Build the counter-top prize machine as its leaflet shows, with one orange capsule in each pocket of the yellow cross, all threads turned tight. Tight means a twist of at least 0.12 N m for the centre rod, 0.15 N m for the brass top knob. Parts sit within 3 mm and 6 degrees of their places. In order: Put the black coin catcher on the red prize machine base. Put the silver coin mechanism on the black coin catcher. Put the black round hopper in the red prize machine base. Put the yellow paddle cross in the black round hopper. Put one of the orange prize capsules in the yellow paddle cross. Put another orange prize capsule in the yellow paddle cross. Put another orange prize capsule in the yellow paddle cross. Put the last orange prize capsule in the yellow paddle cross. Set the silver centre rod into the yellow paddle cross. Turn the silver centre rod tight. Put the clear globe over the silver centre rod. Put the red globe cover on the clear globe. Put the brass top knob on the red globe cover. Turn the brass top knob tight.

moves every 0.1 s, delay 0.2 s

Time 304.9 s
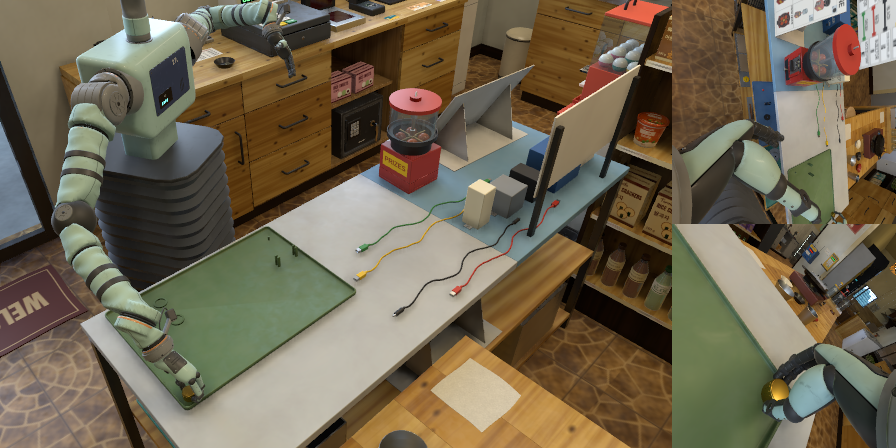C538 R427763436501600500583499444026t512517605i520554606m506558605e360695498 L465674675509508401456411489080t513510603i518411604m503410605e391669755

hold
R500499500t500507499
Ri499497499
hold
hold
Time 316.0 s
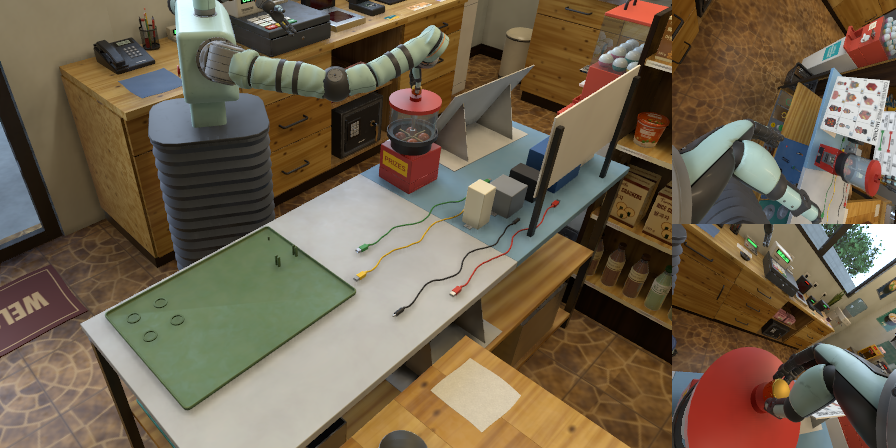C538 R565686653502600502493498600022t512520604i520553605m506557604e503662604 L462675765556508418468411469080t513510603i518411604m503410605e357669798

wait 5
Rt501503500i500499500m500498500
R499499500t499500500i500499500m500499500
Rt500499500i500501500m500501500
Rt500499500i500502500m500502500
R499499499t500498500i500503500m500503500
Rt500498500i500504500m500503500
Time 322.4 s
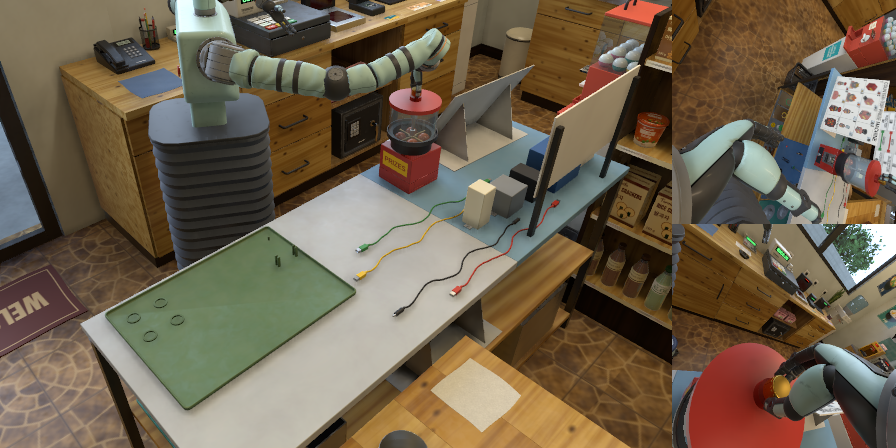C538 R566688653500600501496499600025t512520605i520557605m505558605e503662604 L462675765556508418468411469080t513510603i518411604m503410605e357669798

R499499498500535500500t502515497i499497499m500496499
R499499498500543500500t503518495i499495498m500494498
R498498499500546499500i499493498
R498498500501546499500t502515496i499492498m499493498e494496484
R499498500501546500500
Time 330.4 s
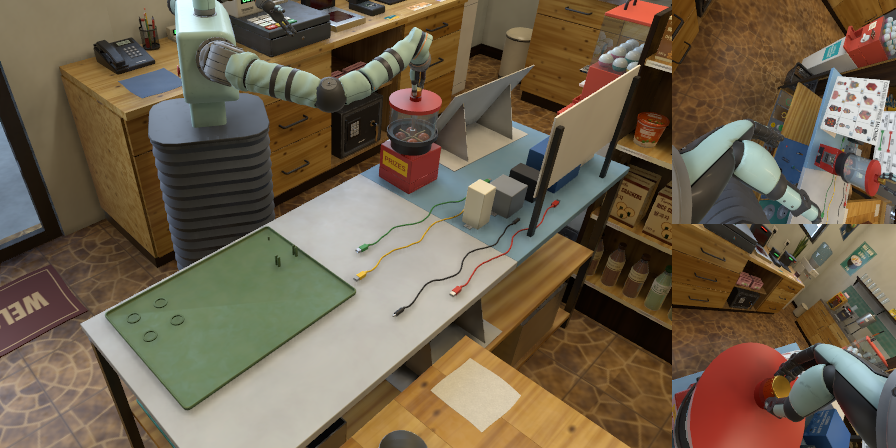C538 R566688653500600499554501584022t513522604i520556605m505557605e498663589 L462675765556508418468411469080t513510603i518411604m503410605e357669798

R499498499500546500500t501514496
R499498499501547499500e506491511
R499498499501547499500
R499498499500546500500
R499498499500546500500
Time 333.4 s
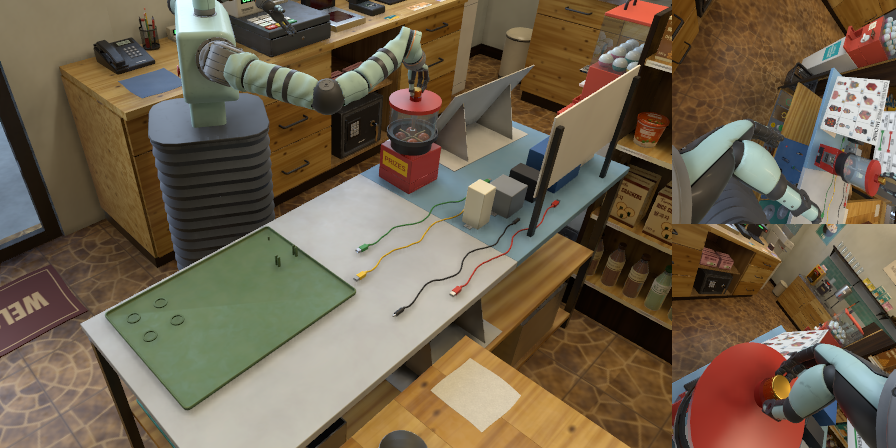C538 R566688652500600499547500588031t513517605i520561605m505561605e499664591 L462675765556508418468411469080t513510603i518411604m503410605e357669798

R499498500500465500500t500506500i500495500m500496500
R499499500499478499500i500495500m500496500
R498498500499492499500t499500500i500495500m500496500
R498498499500504500500i499500500m500496501
R499499498500515500500m500498500
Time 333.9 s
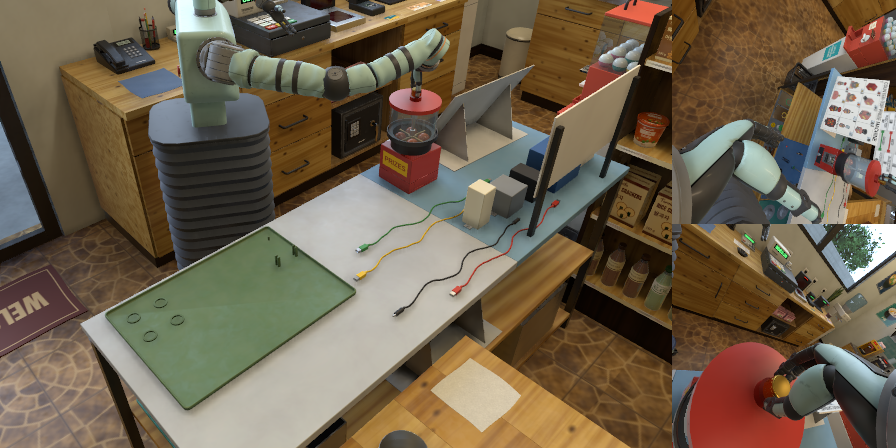C538 R566688653501600501495499600025t513519605i520557606m505557605e504661604 L462675765556508418468411469080t513510603i518411604m503410605e357669798

R499499498499525500500t501509498i500497499m500499499
R499499498499535500500t502515497i500493499m500496498
R499499498500543500500t502517496i499491498m500493497
R499498499501546500500
R499498499501546499500i498491497m499492497
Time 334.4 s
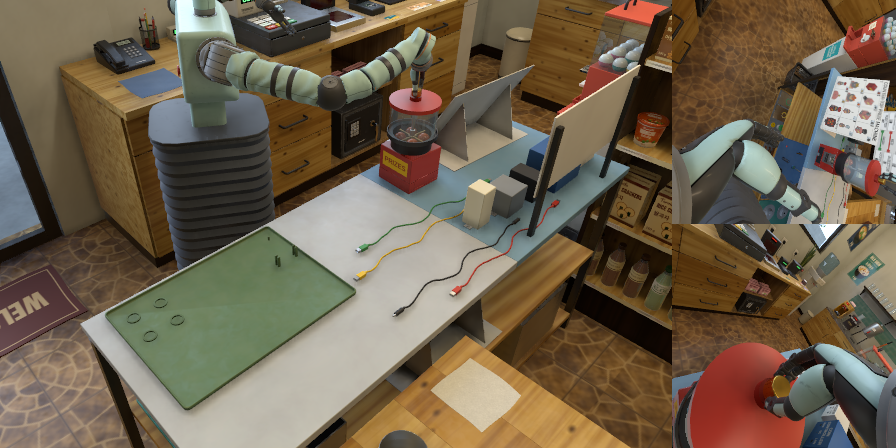C538 R566688652500600499547501588022t513522604i520556606m506557605e499663591 L462675765556508418468411469080t513510603i518411604m503410605e357669798

R499499499500546499500e498491493
R499498499500546500500
R499498499501547500500
R499498499500547499500
R499498498500547499500
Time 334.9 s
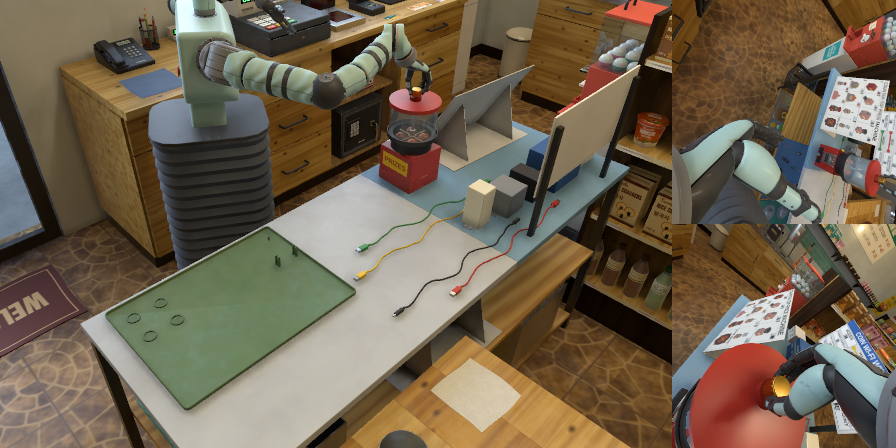C538 R566688653499600500598501520022t513522605i520556605m505557605e499658589 L462675765556508418468411469080t513510603i518411604m503410605e357669798

R499498498500546500500
R499498499500546500500
R499498499499545500500
R499498498499534500500
R499497498499522499500t501511497i499493498m500494498
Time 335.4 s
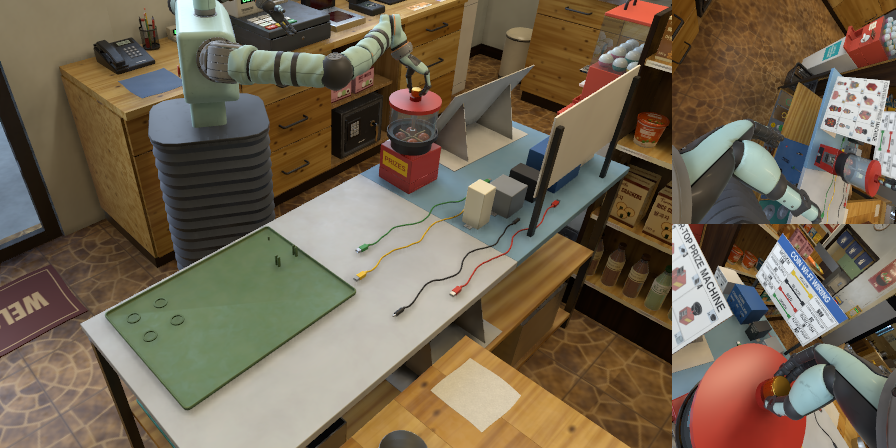C538 R566688653499600500578500437022t513522605i520556605m505556605e504650606 L462675765556508418468411469080t513510603i518411604m503410605e357669798

R498498498500509499500t500504499i500498499m500498499
R498498498500497500500t500499500i500501500m500501500
R498498498500485500500t500499500i500501500m500502500
R499498498500475500500t500499500i500502500m500502500
R499499499500465500500t499498500i500502500m500503500
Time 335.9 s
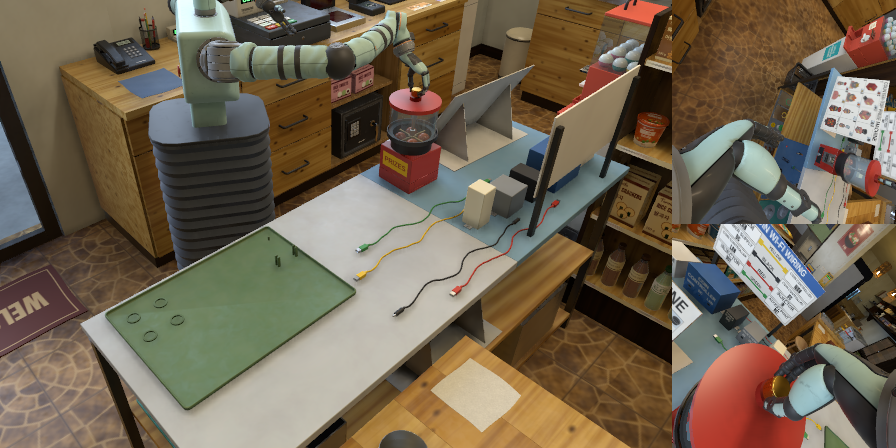C538 R566688653500600499572499430025t514520605i520557605m505558605e505649608 L462675765556508418468411469080t513510603i518411604m503410605e357669798

R499499499501457500500t499497500i500503500m500503500
R499499498501454501500t500497500
R499499498500453500500
R499499499501453500500i500501500
R499499499501453500500
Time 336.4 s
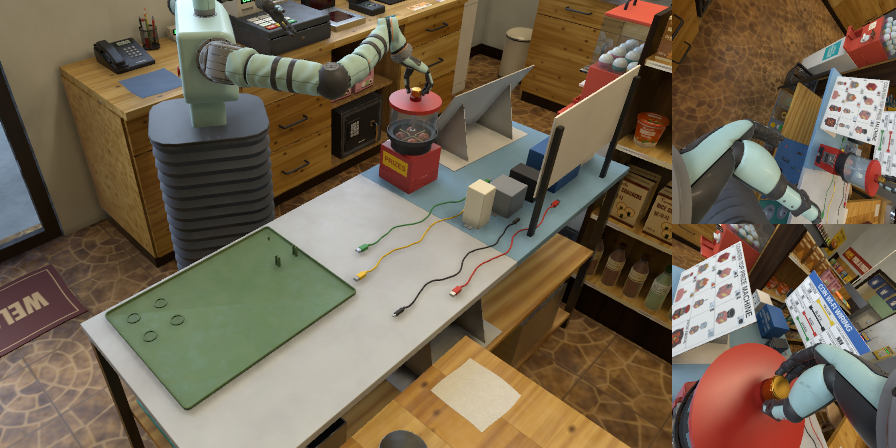C538 R566688653500600499600500501032t513517605i520561605m505561605e500657592 L462675765556508418468411469080t513510603i518411604m503410605e357669798

R500499499501453500500t499500500
R500498499501453500500
R500498499501453500500m501500500
R500499499501454500500t500501500
R499499499501454500500
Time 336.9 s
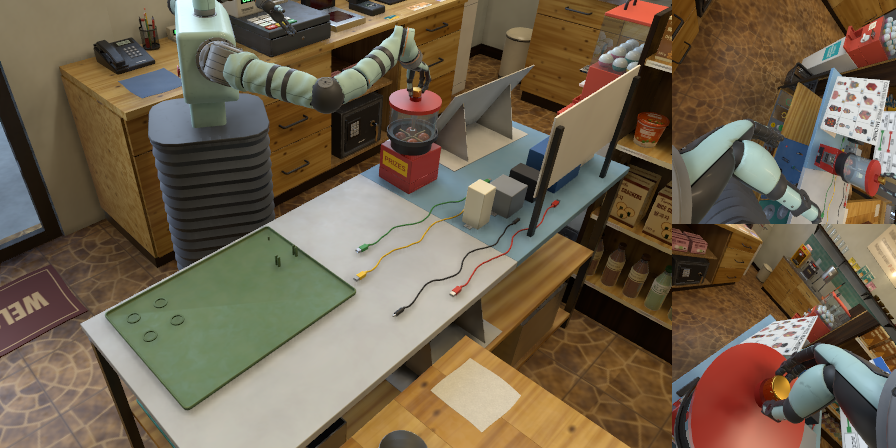C538 R566688652500600499562501579033t513516605i520561605m505561605e498662589 L462675765556508418468411469080t513510603i518411604m503410605e357669798

R499498500501455500500t500504500i500497500m500497500
R499498500501465499500t500506500i500495500m500495500
R498499500500478499500t500506500i500495500m500495500
R498498499499492500500t500501500i500495500m500495500
R499498499499504500500t500504499i500499500m500499500
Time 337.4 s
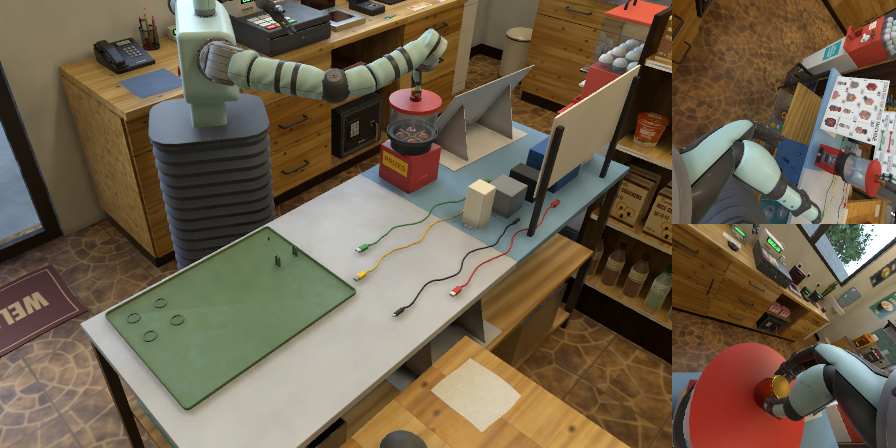C538 R566688653501600501496499600025t513520605i520557605m506557605e503661603 L462675765556508418468411469080t513510603i518411604m503410605e357669798

R499499499499515500500t500511497i499497499m500497498
R499499498499525500500t501517495i499495498m499495497
R499498498500535500500t501517495i499494498m499493497
R499498499501543500500i499493498
R499498499501546499500t501515496m500492498
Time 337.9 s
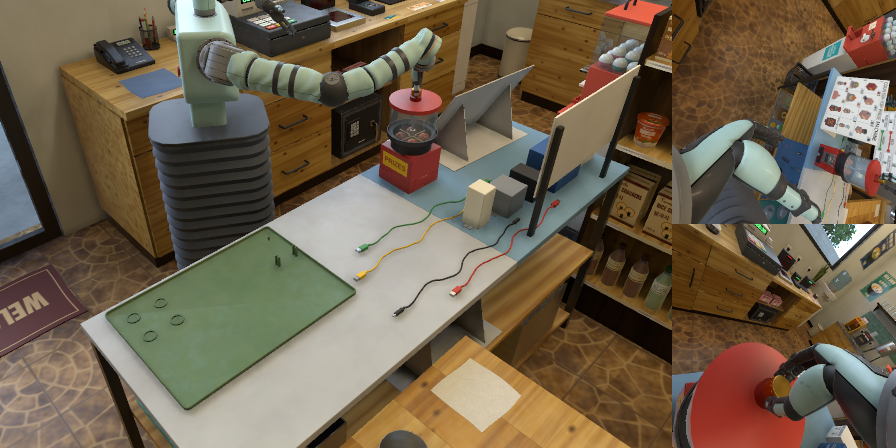C538 R566688652500600499531501595022t513522604i520556605m505557605e501663594 L462675765556508418468411469080t513510603i518411604m503410605e357669798

R499498499500546499500
R500498499500546500500e498491495
R500498499501546500500
R499498499501547500500
R499498499500547500500
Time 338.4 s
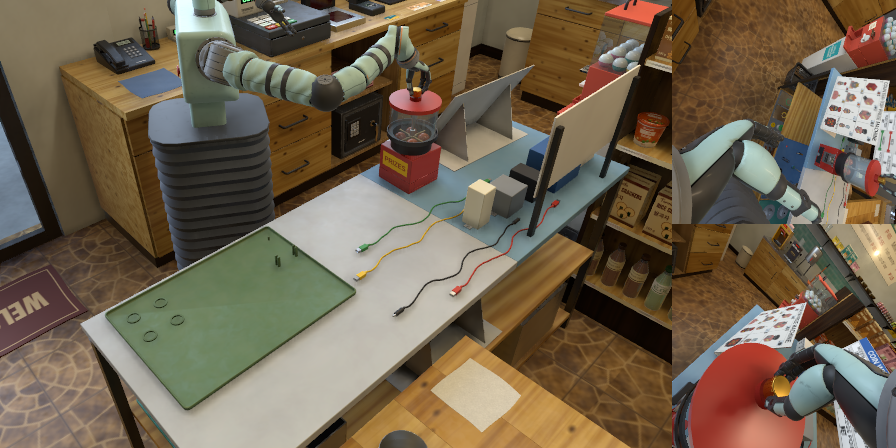C538 R566688653500600499593500537022t513522604i520556605m505557605e498659587 L462675765556508418468411469080t513510603i518411604m503410605e357669798

R500498499500546500500
R499498499500546500500
R499498499500547500500
R499498499500545500500
R499498498499535499500
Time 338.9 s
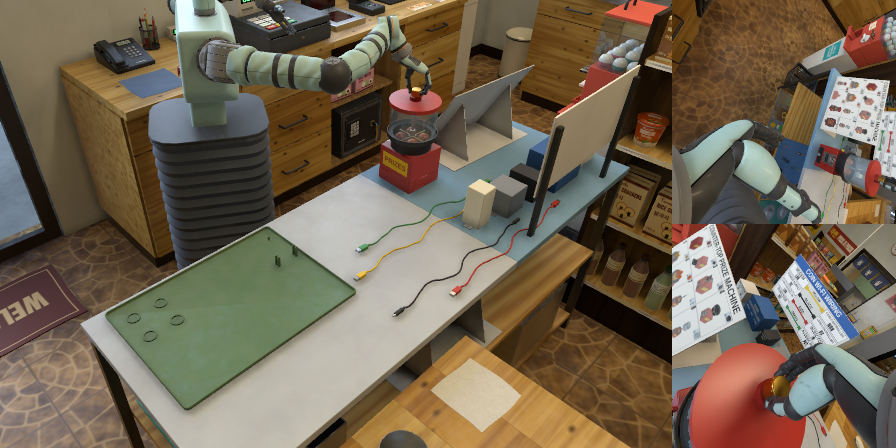C538 R566688653499600500587500451022t513522604i520556605m505557605e503651602 L462675765556508418468411469080t513510603i518411604m503410605e357669798

R499497498499522499500
R498497498500511500500
hold
R499498498
hold
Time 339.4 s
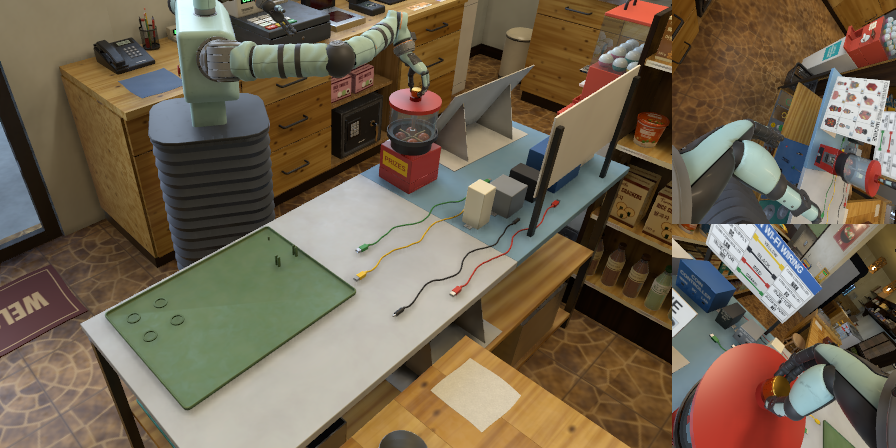C538 R566688653500600499563499422022t513522604i520556605m505557605e505647612 L462675765556508418468411469080t513510603i518411604m503410605e357669798

Rt501512497i499495499m500494498
R499498498501497500500t500504499i500498499m500498499
R499498498501493500500t500499500i500501500m500501500
R498498498500485500500t500499500m500501500
R498498499500475500500t500499500i500502500m500502500
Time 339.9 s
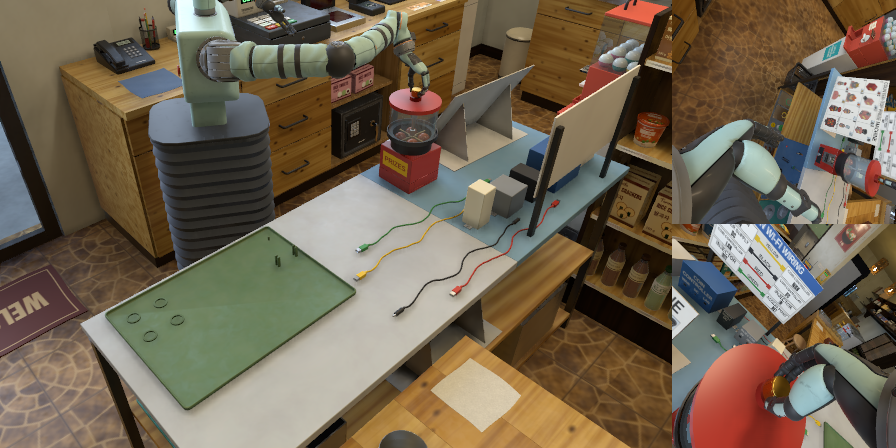C538 R566688653500600499567500425024t513520605i520557605m505557605e505648610 L462675765556508418468411469080t513510603i518411604m503410605e357669798

R499499499501465500500t499498500i500503500m500503500
R499500498501457500500t499497500i500504500m500504500
R499499498500454500500
R499499499500454500500i500501500
R499499499501453500500
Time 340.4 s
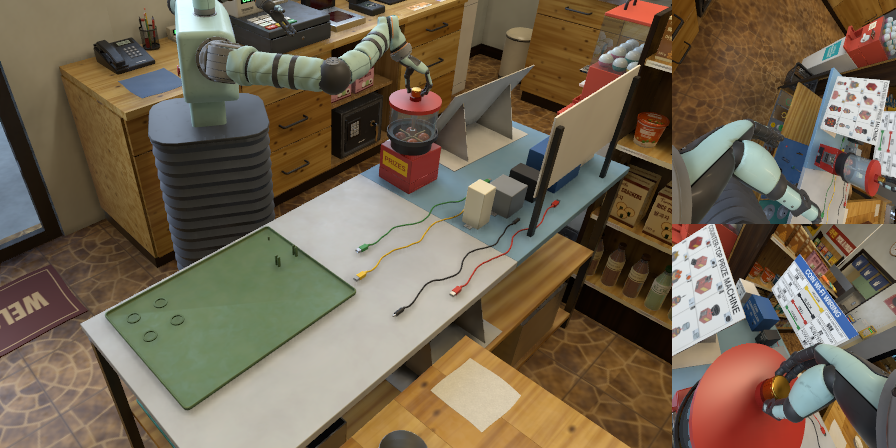C538 R566688653500600499599500484032t513517605i520561605m505562606e501655595 L462675765556508418468411469080t513510603i518411604m503410605e357669798

R499499499501453500500
R499499499501454500500m500499500
R500499498501454501500
R500499499501454501500
R500499500501454500500
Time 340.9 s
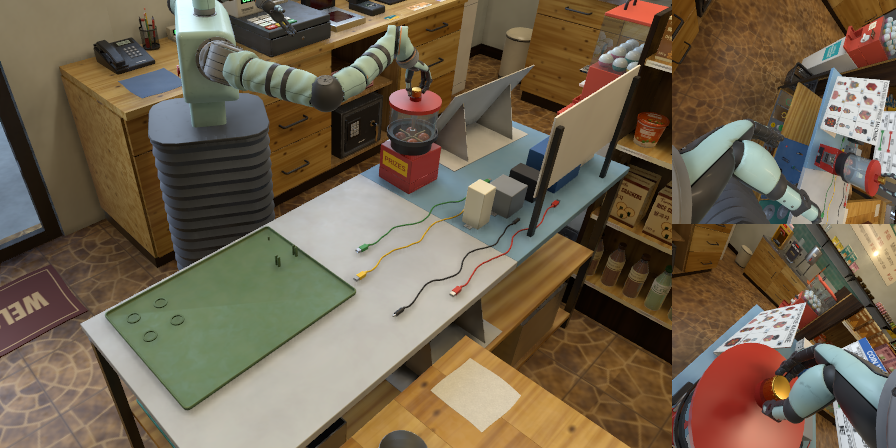C538 R566688652500600499575501567032t512517605i520561605m505562606e498661587 L462675765556508418468411469080t513510603i518411604m503410605e357669798

R499498500501453500500
R499498500500455500500t500504500i500498500m500497500
R499499500500466499500t500506500i500495500m500494500
R498499500500478500500t500506500
R498498499499491500500t500501500i500495500m500494500
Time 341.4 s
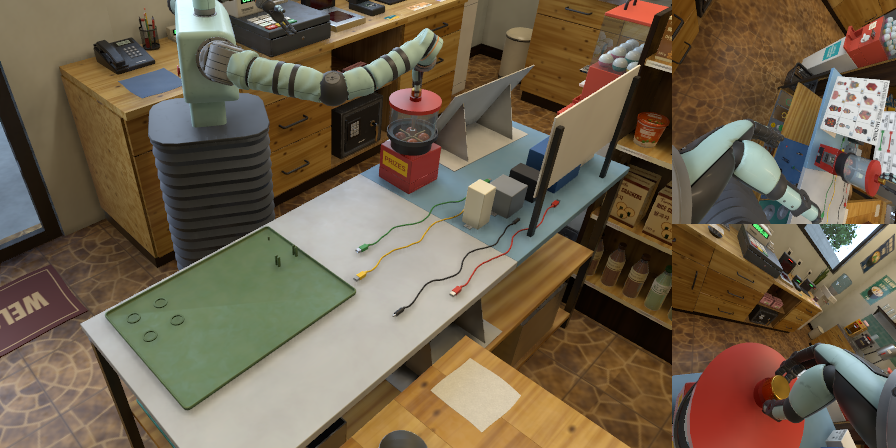C538 R566688653501600501503499600027t513519605i520559605m505559606e503661601 L462675765556508418468411469080t513510603i518411604m503410605e357669798

R498498499499504500500i500495500m500499499
R499498498499515500500t500503499i499500500m500498499
R499499498500525500500t501510498i499499499m500496498
R499499498500535500500t501515497i499496499m500493498
R499499498500543500500t502517495i499493498m499491497
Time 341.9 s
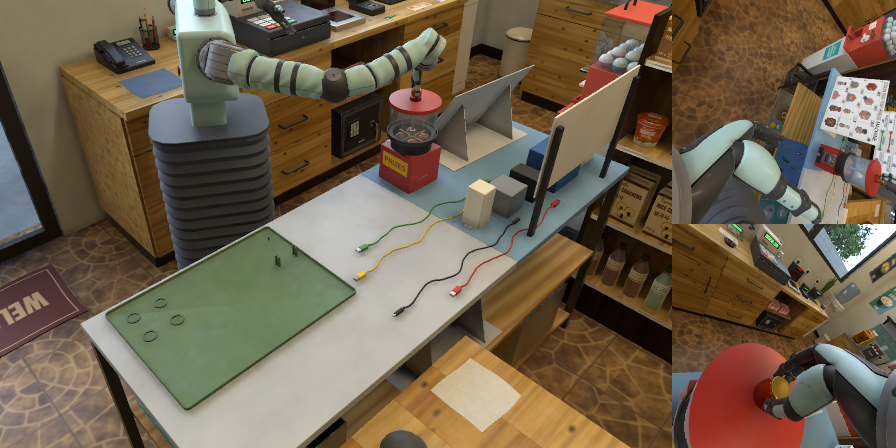C538 R566688653500600500516500599024t513520605i520556605m506556605e502662598 L462675765556508418468411469080t513510603i518411604m503410605e357669798

R499499499500546499500
R499499499500546499500t501515496
R499499499501546500500e498491493
R499499499501547500500i499493498
R499498499500547500500
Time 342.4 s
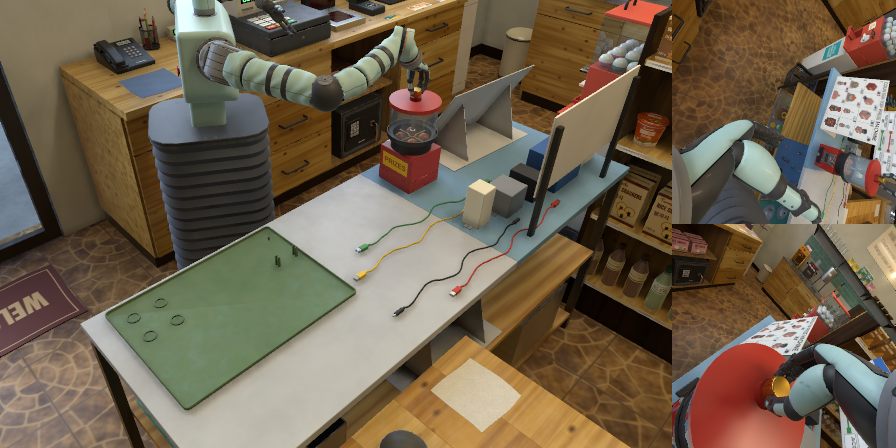C538 R566688653500600500585500553022t513522604i520556605m505556606e498659587 L462675765556508418468411469080t513510603i518411604m503410605e357669798

R499498499500546500500
R499498499500546500500
R499498498499547500500
R499499498499547500500
R499498499499544500500
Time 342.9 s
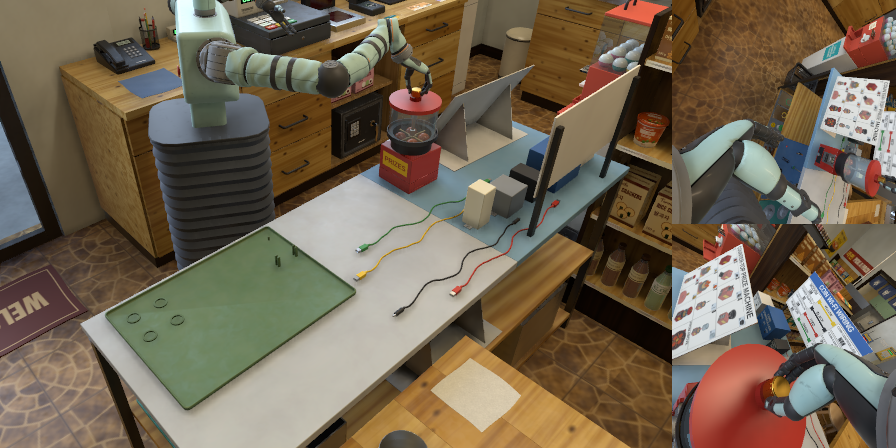C538 R566688653499600501594501467022t513522604i520556605m505556606e502652597 L462675765556508418468411469080t513510603i518411604m503410605e357669798

R499498499499534500500
R499498498499522500500t500511498i499495499m500493498
R498498498t500504499i500498499m500498499
R498498498500497500500t501500500i500501500m500501500
R498498498500485500500t500499500i500501500m500501500
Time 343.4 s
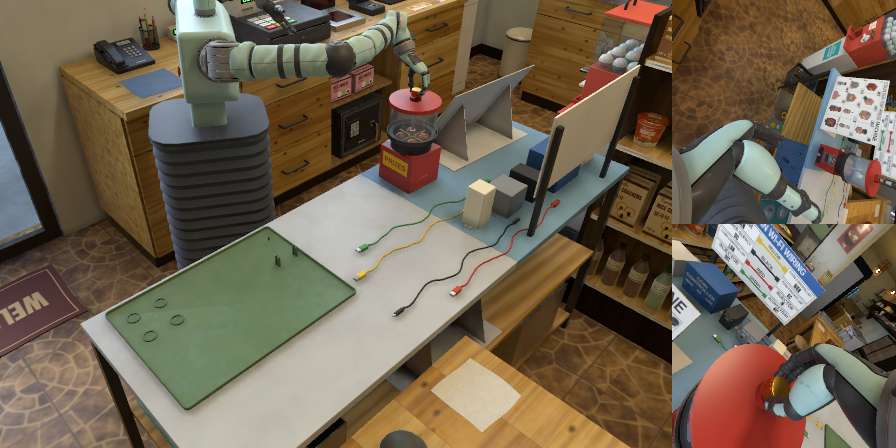C538 R566688653500600500564500423023t513521605i520556605m505556606e505647611 L462675765556508418468411469080t513510603i518411604m503410605e357669798

R498499498500475500500t500498500i500502500m500502500
R499499499500465500500t499498500i500502500m500502500
R499499499500457500500t500497500i500504500m500504500
R499499498501454500500i500503500m500503500
R499499498501454500500
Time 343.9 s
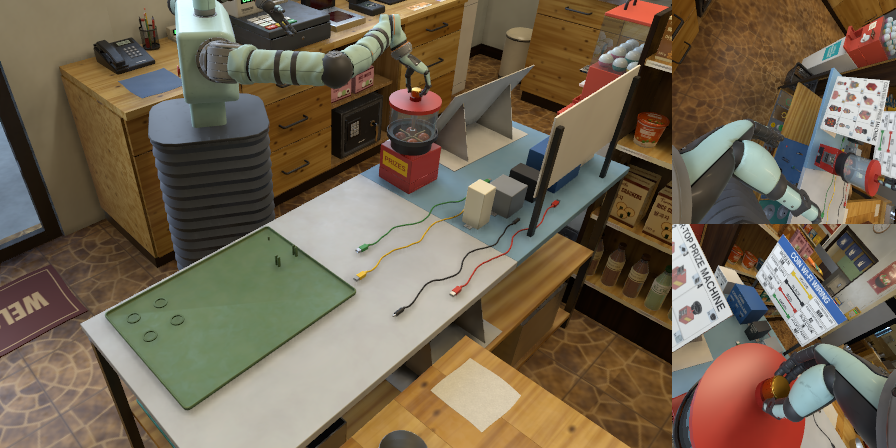C538 R566688653500600499594500467029t513518605i520560605m505560606e502652598 L462675765556508418468411469080t513510603i518411604m503410605e357669798

R499498499501454500500
R500498499501453500500
R500499499501453500500
R500499499501454500500t499500499
R499499499501454500500
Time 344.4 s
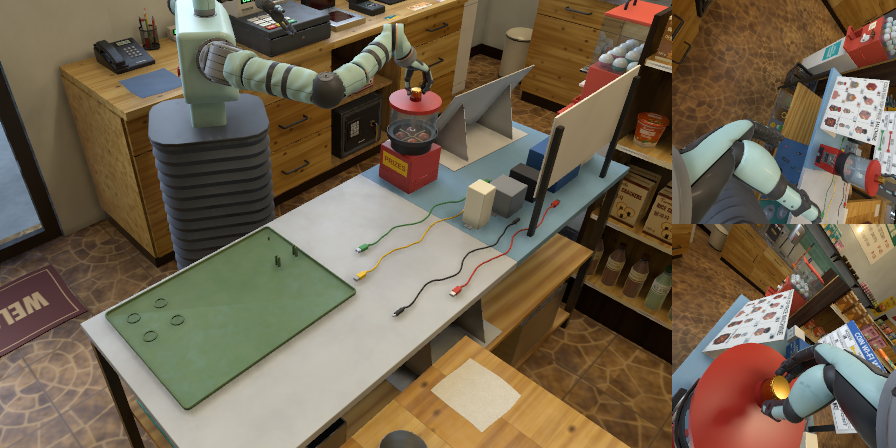C538 R566688653500600499585500553033t513516605i520562605m505562606e498659587 L462675765556508418468411469080t513510603i518411604m503410605e357669798

R499499499501454500500t500501500
R500499499500453500500
R499499500500455500500t500502500i500498500m501496499
R498498501500466500500t500505500i500495500m501494499
R499498500500478500500
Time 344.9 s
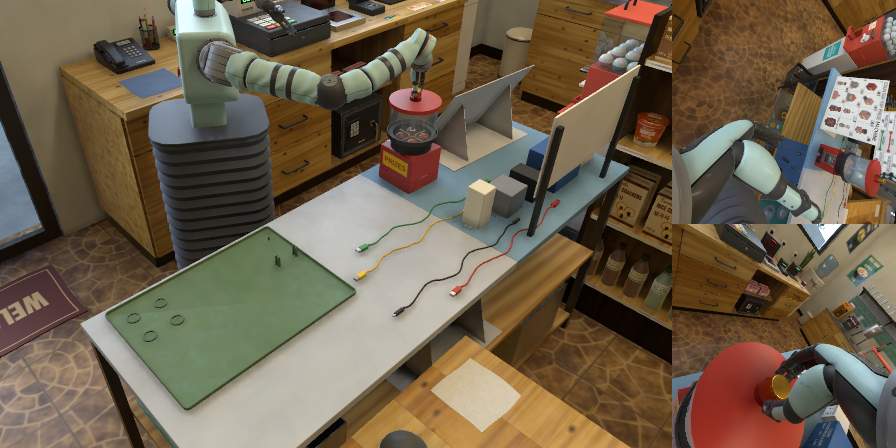C538 R566688652500600500514500599031t513517604i520561605m505561606e502662598 L462675765556508418468411469080t513510603i518411604m503410605e357669798

Rt500504500i500495500m500495500
R498498499499504500500t500499500i500495500m499500500
R498498498499516499500i500495500
R499499498500525500500t500507499i499499500m500497499
R500499498500535500500t500513497i499496498m500494498
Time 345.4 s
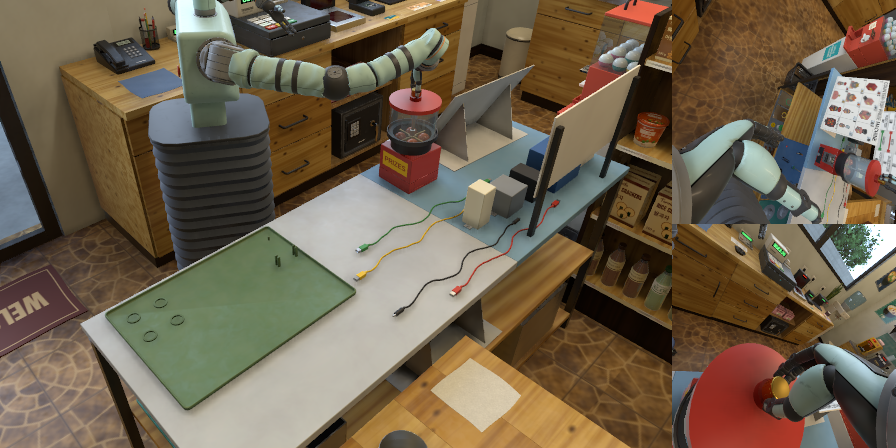C538 R566688653501600500506500600025t513518605i521555606m505557605e503661600 L462675765556508418468411469080t513510603i518411604m503410605e357669798

R500499498500543500500t501516496i498494498m500492498
R499499498500546500500m500492497
R499499498501547499500i499492498m500491497
R499499499501547499500
R499499499500547500500m499491497e501490502
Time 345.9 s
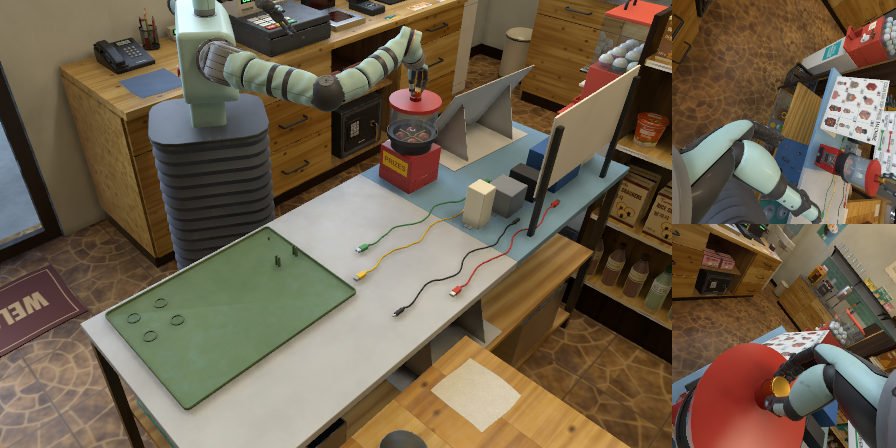C538 R566688653500600499574500567021t513522604i520555605m506557605e498659587 L462675765556508418468411469080t513510603i518411604m503410605e357669798

R499499498500547500500
R499499498500547499500
R499498498500547499500
R499498498500547500500
R499499498499547500500
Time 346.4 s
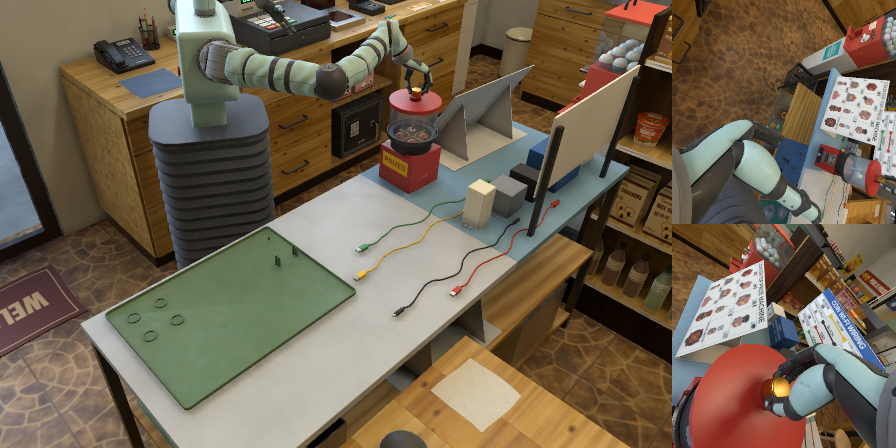C538 R566688653500600500599500485021t513522604i521555605m505556605e501653594 L462675765556508418468411469080t513510603i518411604m503410605e357669798

R499498498499545499500
R498498498499535499500
R498498498499523500500
R498498498499511500500
R498498498
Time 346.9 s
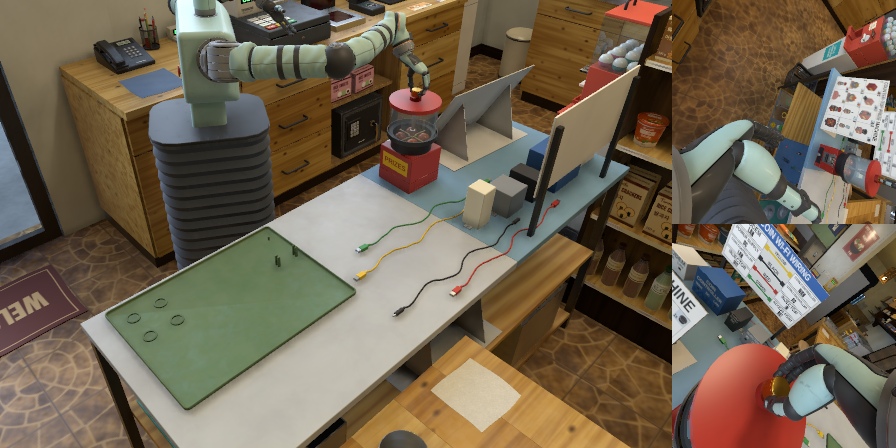C538 R566688653499600500565500424021t514522604i521555605m505556605e505646610 L462675765556508418468411469080t513510603i518411604m503410605e357669798

hold
hold
R498498499501498500500t499511498i499495499m500494498
R498498499501493500500t500504499i499498499m500498499
R498498498500484500500t500499500i500501500m500501500
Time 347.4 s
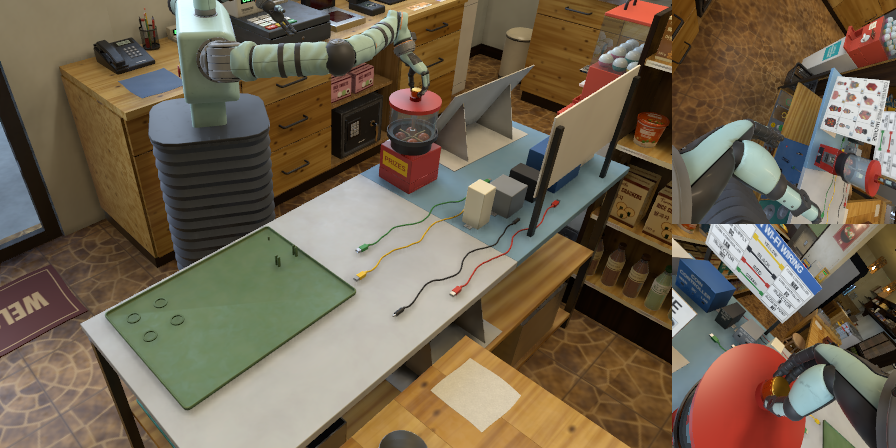C538 R566688653500600499564500423021t514522604i521555605m505556605e505646611 L462675765556508418468411469080t513510603i518411604m503410605e357669798

R498499498500475500500t500498500i500501500m500501500
R499499498501465500500t499498500i500501500m500502500
R499499499501457500500t499498500i500502500m500502500
R499498498500454500500t499497500i500503500m500503500
R499499498500454500500t500498500
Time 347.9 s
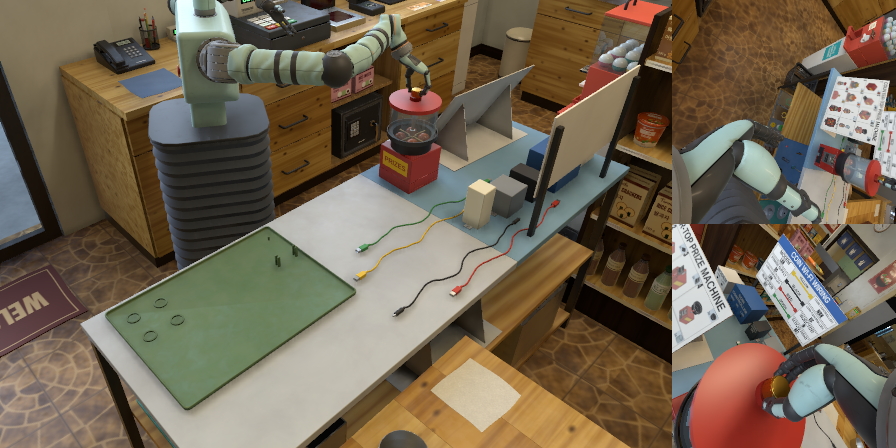C538 R566688653499600499594500467027t514519605i521559606m505559605e502652598 L462675765556508418468411469080t513510603i518411604m503410605e357669798

R499499499501453500500
R500498499501453500500i500502500
R500498499501454500500t499500500i499501500
R500499499501454500500
R500499499501453500500
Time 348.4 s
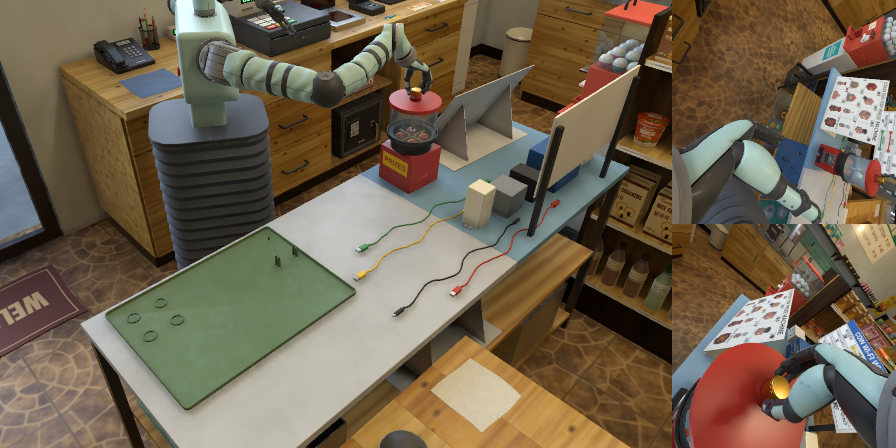C538 R566688653500600499585501552032t514517605i521562606m505561606e498659587 L462675765556508418468411469080t513510603i518411604m503410605e357669798

R499499499501453500500
R499499499501454500500
R499498500501456500500t500503500i500496500m500497500
R499498500500465500500t500505500i500494500m500495500
R499498500500478499500t500505500i500494500m500495500
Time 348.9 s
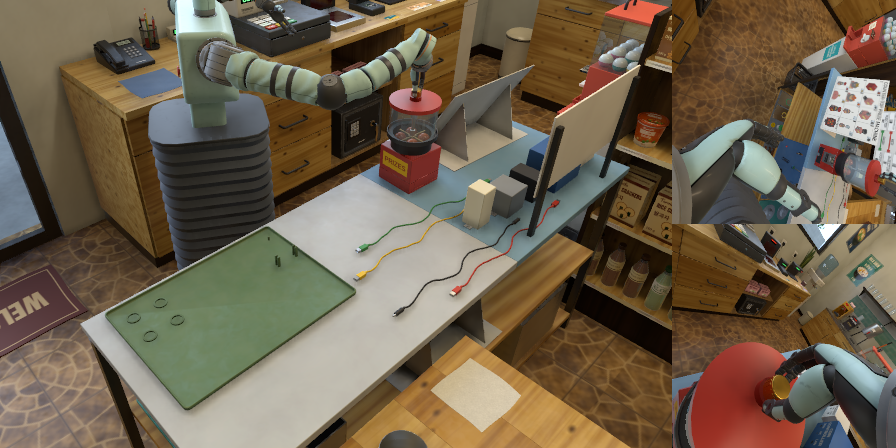C538 R566688652500600501514499599030t513518605i520561606m505561605e502661598 L462675765556508418468411469080t513510603i518411604m503410605e357669798

R498498500500492499500t500505500i500493500m500494500
R498498499499504500500t499501499i500498499m500499499
R499499498499515500500t500508498i499497499m500498499
R499499498500525500500t501513497i499495498m500495498
R499498498500535500500t502517496i499493498m500493497
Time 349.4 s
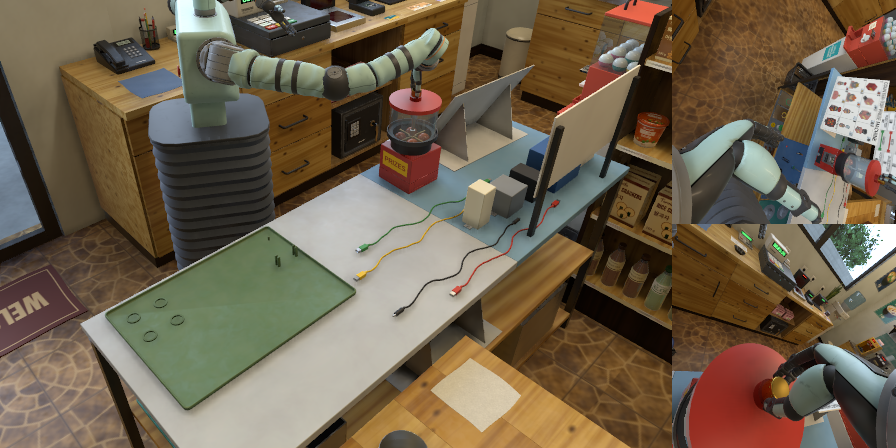C538 R566688653500600500505500600024t513520604i520555606m505557605e503661600 L462675765556508418468411469080t513510603i518411604m503410605e357669798

R499498498500543500500t502515496
R499498499500546500500t501515496i499492498m500492497
R499498499500546500500
R499498499501546499500i498491498
R499498499501546499500t502514496
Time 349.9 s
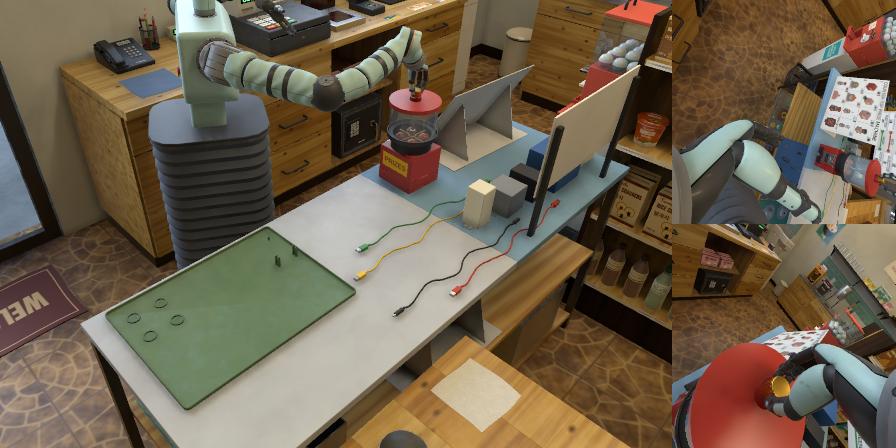C538 R566688653500600499575501567021t513522604i521555605m505557605e498659587 L462675765556508418468411469080t513510603i518411604m503410605e357669798

R499498499500547500500
R499498499500547500500
R499498499500546500500
R499498499499546500500
R499498499499547500500
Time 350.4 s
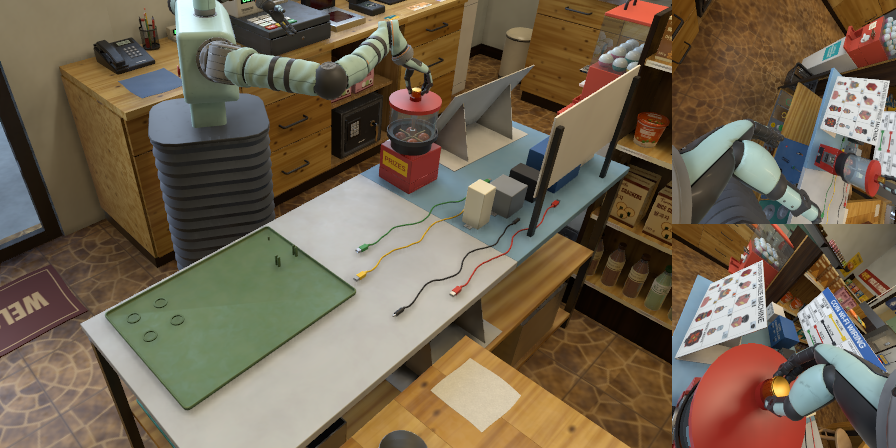C538 R566688653500600501599501485021t513522604i520555606m505557605e501652594 L462675765556508418468411469080t513510603i518411604m503410605e357669798

R499498499499545500500
R499498499499534500500
R498498498499522500500t501511497i499494498m500494498
R498498498499509500500t501504499i500498499m500498499
R498498499499497500500t500499500i500501500m500501500
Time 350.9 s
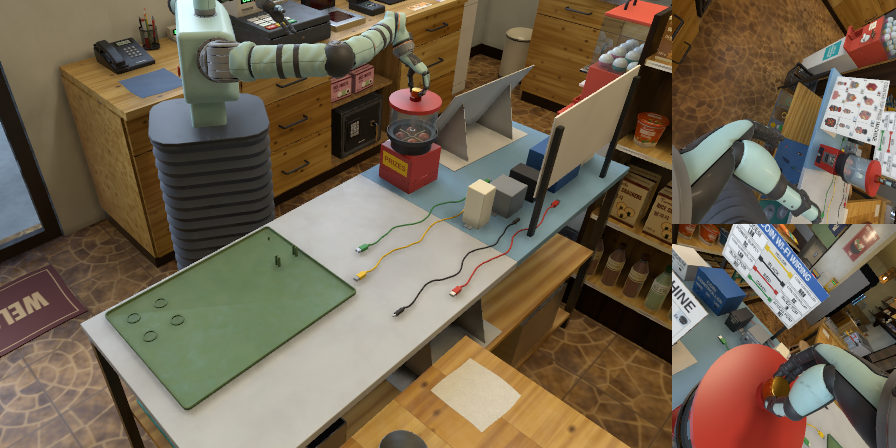C538 R566688653500600500565500424022t513522604i520555606m505556605e505646610 L462675765556508418468411469080t513510603i518411604m503410605e357669798

R498498499500485500500t500499500i500501500
R499498498500475500500t500498500i500502500m500502500
R499498498500465501500t500498500i500502500m500502500
R499499499501457501500t500496500i500504500m500504500
R499499498501454500500t500497500
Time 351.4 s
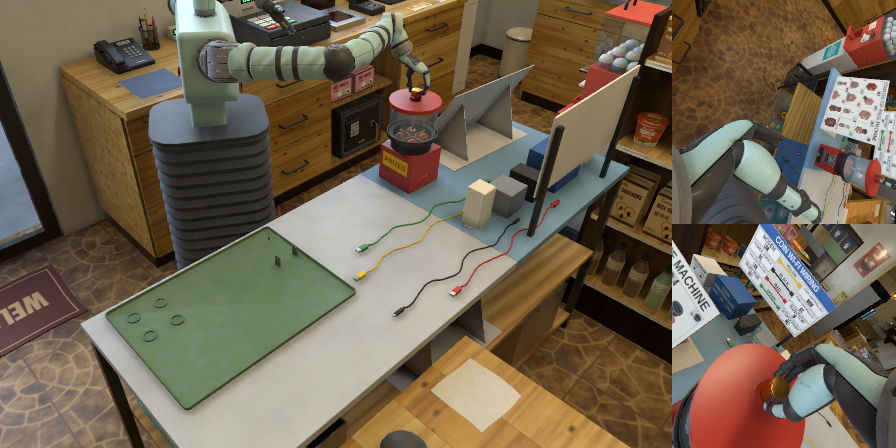C538 R566688653500600499587500451027t514519604i521558606m506559605e503649602 L462675765556508418468411469080t513510603i518411604m503410605e357669798

R499499498501454500500t500499500
R499499498501453500500i499502500
R499499499501453500500t499501500i499501500
R500499499501454500500
R500499498501454500500
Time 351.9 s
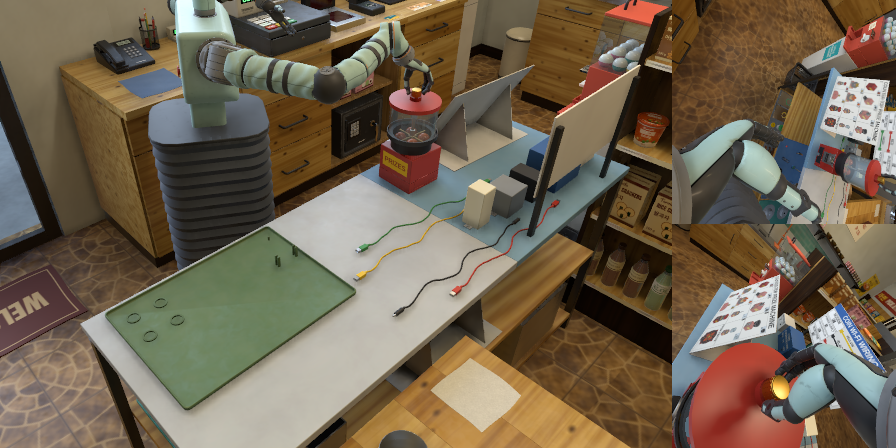C538 R565688653500600499593501537033t513517604i520562606m505562605e498657587 L462675765556508418468411469080t513510603i518411604m503410605e357669798

R500499499501454500500
R500498499501454500500
R499498499500453500500
R499499500500455500500t500503500i500496500m500497500
R499499501500465500500t500505500i500493500m500495500
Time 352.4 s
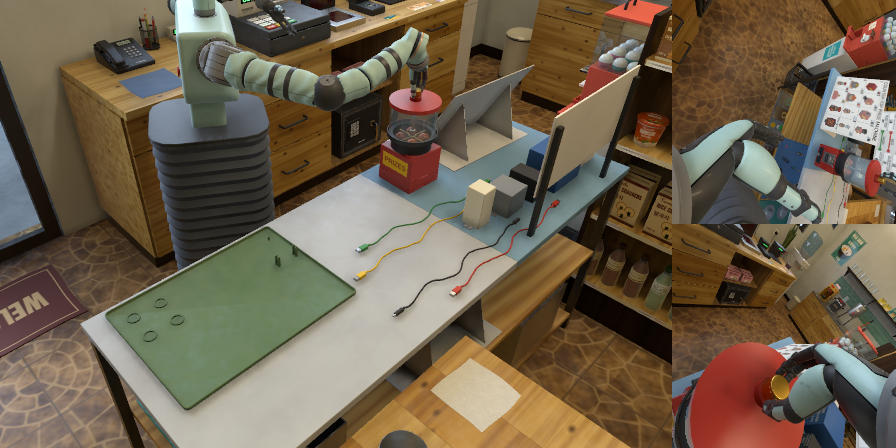C538 R566688652500600500531500595032t513517604i520562606m505562605e500661593 L462674765556508418468411469080t513510603i518411604m503410605e357669798

R498498500500478500500t500505500m500495500
R498498499500492500500t500499500i500493500m500495500
R498498499499504500500i500498500m500495500
R499499498499515500500t500504499i500497499m500499499
R499499498500525500500t500512498i500495498m500498498
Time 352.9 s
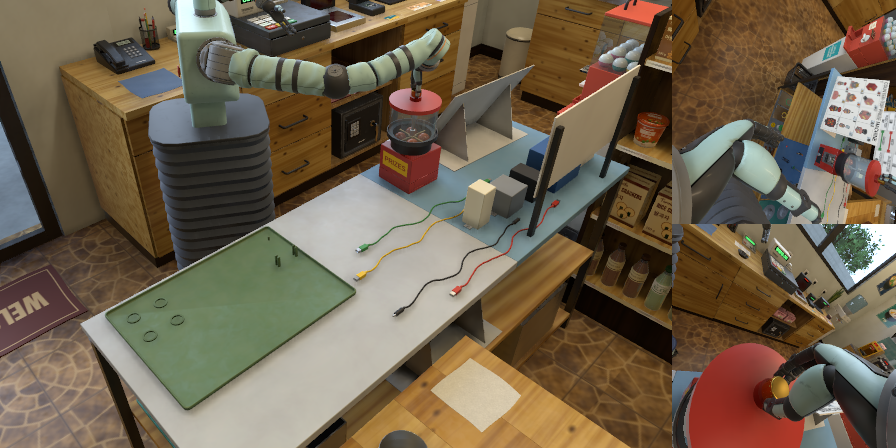C538 R566688653500600501498499600025t513518605i520555606m505556606e503660602 L462675765556508418468411469080t513510603i518411604m503410605e357669798

R499499498500535500500t501517496i499493497m500495497
R499499498500543500500t502516496i499492498m499493498
R499498498500546499500m499492498
R499498499500546499500
R499499499501547500500i498491497m500492497
